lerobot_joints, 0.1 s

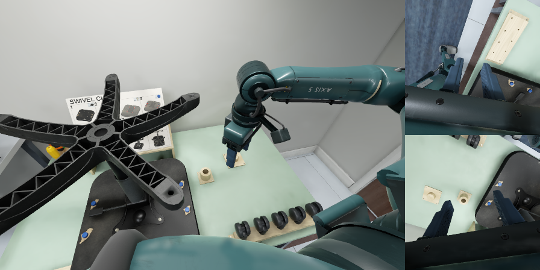R joints 93 64 -91 131 -88 90 37, 342 -234 412, 0 0 -100, -48 88 0, 66. L joints 46 121 -78 130 90 -56 -78, 197 473 336, 0 0 -100, 100 0 0, 30. Torso joints 434. Base. Head -22 44. Camera 105 -32 766, 67 -28 -69, -38 -92 0
{"right_j1.pos": 93.1, "right_j2.pos": 64.5, "right_j3.pos": -91.0, "right_j4.pos": 130.6, "right_j5.pos": -88.0, "right_j6.pos": 90.3, "right_j7.pos": 37.3, "right_grip.pos": 60, "left_j1.pos": 46.0, "left_j2.pos": 121.1, "left_j3.pos": -77.8, "left_j4.pos": 130.5, "left_j5.pos": 89.6, "left_j6.pos": -55.9, "left_j7.pos": -78.0, "left_grip.pos": 27, "t1.pos": 434.0, "forward.pos": 0.0, "left.pos": 0.0, "turn_left.pos": 0.0, "pan.pos": -22.4, "tilt.pos": 43.7}

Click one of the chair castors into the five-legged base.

{"right_j1.pos": 86.2, "right_j2.pos": 68.4, "right_j3.pos": -94.8, "right_j4.pos": 133.0, "right_j5.pos": -97.0, "right_j6.pos": 84.6, "right_j7.pos": 42.8, "right_grip.pos": 60, "left_j1.pos": 46.0, "left_j2.pos": 121.1, "left_j3.pos": -77.8, "left_j4.pos": 130.5, "left_j5.pos": 89.5, "left_j6.pos": -55.9, "left_j7.pos": -78.0, "left_grip.pos": 27, "t1.pos": 434.0, "forward.pos": 0.1, "left.pos": 0.1, "turn_left.pos": 0.0, "pan.pos": -22.3, "tilt.pos": 43.8}
